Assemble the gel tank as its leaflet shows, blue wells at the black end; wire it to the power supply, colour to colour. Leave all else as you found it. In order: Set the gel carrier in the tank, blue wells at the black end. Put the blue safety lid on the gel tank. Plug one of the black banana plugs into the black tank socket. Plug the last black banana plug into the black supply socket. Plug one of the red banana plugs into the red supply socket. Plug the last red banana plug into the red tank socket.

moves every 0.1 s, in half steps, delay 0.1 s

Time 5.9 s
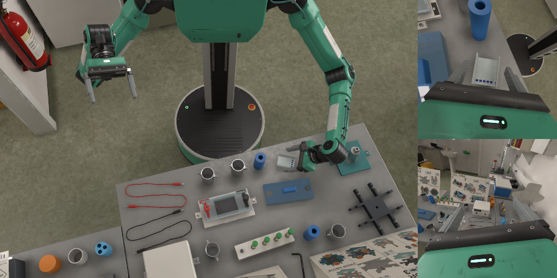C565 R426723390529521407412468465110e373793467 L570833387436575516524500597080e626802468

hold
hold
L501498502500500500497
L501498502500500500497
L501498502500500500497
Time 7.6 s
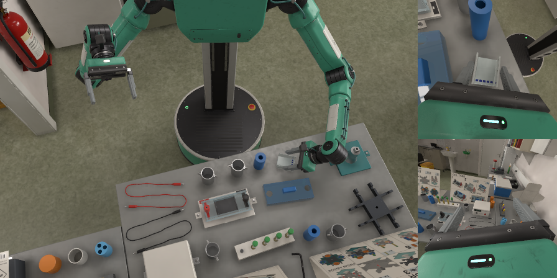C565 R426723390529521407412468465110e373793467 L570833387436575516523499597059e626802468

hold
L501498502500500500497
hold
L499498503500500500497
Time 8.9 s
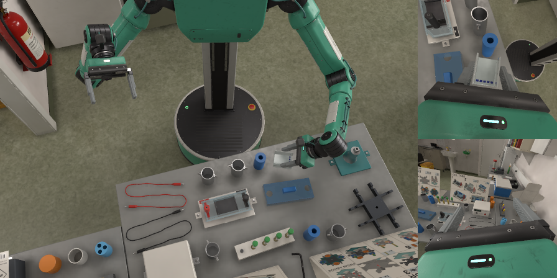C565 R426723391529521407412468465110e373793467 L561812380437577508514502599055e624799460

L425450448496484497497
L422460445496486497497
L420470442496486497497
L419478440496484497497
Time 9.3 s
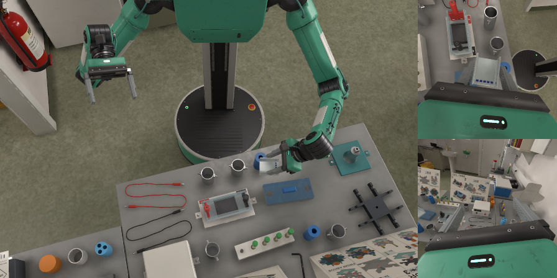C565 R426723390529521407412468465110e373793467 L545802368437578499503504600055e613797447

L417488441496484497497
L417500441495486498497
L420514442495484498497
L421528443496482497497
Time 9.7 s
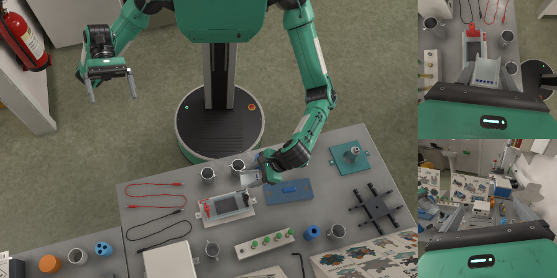C565 R426723390529521407412468465110e373793467 L527799354440579490492506599055e599794436

L430544448496482497500
L443558456495482496497
L461560471496484497497
L483554486497490499497
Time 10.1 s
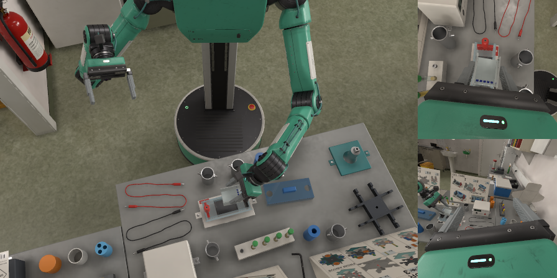C565 R425723390529521407412468465110e373793467 L511808343444580481479509597055e585794431

L498538497499494498500
L501516502
L501502502
hold
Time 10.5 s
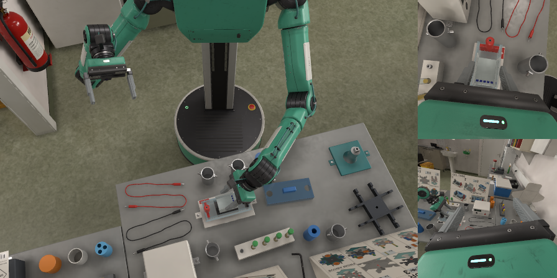C565 R426723390529521407412468465110e373793467 L508817340446581477474510596055e582796432

hold
L504498503498500501497
L504498503498500501497
L503504501501502502497
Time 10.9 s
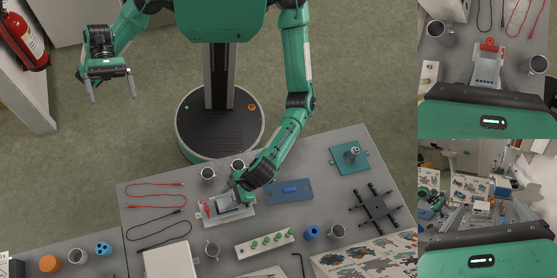C565 R425723390529521407412468465110e373793467 L508817340445580477474510596055e582797432

L503510501501502502497
L503510501
L504508503500500500497
L501502506500500500497
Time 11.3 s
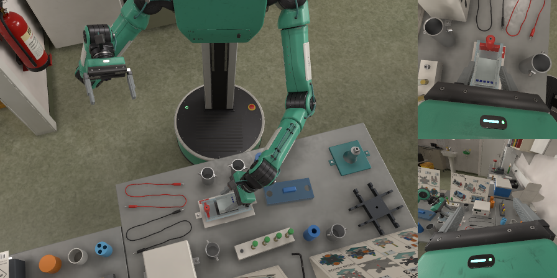C565 R425723390529521407412468465110e373793467 L508819340445580478475509596055e582797432

L499500510503500501500
L501504506511500503500
L503510501519500505500
L503520501515502503500
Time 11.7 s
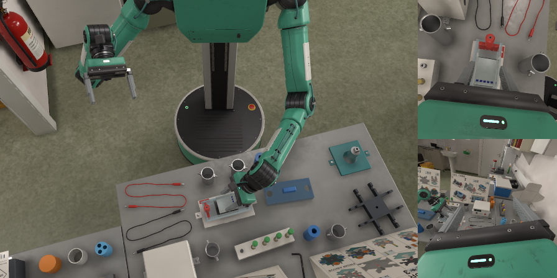C565 R426723390529521407412468465110e373793467 L508820340444580481474504596055e581797432

L500524500
L496516500
L496504500499500503500
L501504502497500511500
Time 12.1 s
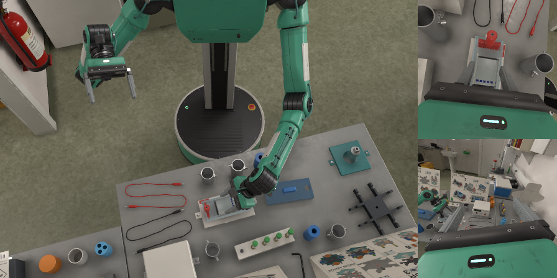C565 R425723391529521407412468465110e373793467 L507824340443581486475500597055e578796431

L506508503495498516500e510516515
L508506502498498513500e510510510
L506502503498500505500
hold
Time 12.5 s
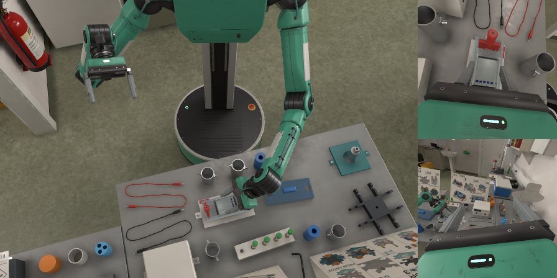C565 R426723390529521407412468465110e373793467 L508826340436575483474499597055e580799433

hold
L501498502
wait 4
L504498503
hold
hold
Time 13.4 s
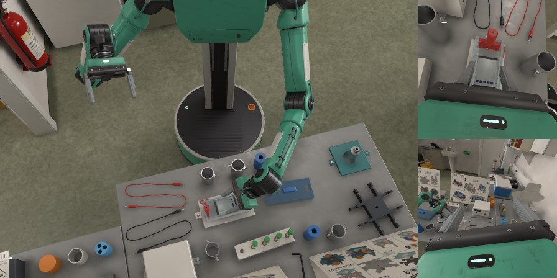C565 R425723390529521407412468465110e373793467 L508826340436575483474500597055e580799434

hold
L502498503500500500517
hold
hold
hold
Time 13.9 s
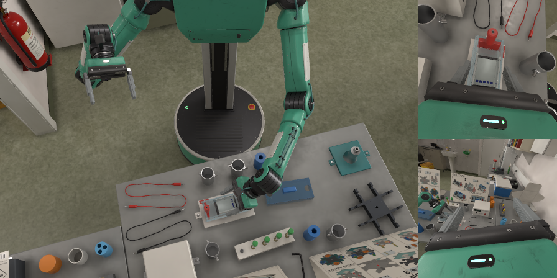C565 R425723390529521407412468465110e373793467 L508826340436575483474500597072e580799434

L503486501
L503464501
L517450506
L542452513501502502500
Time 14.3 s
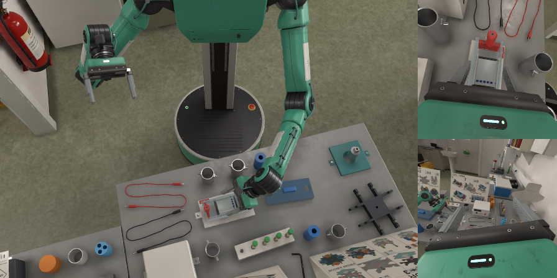C565 R425723390529521407412468465110e373793467 L509821340436575483474500597072e582798433

L571466520499504503500
L589482524499504503500
L597492526499504503500
L600494527499506503500
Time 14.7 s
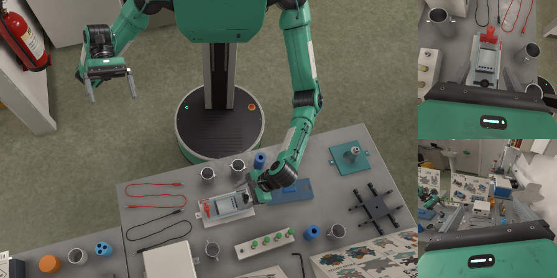C565 R426723390529521407412468465110e373793467 L522816343435574484476499597072e591799436

L600496527
L600494527499504503500e564494529
L600494527499506503500
L600494527
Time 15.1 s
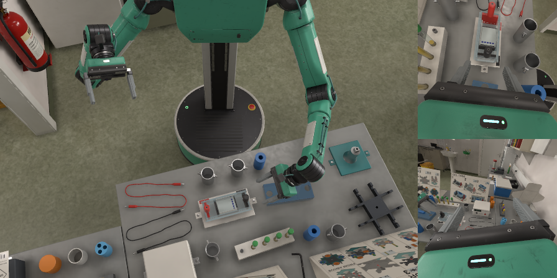C565 R426723390529521407412468465110e373793467 L543815349433573486479500598072e605799443

L595496527501504502500
L591496525498504501500
L576502522498504501500
L550514516
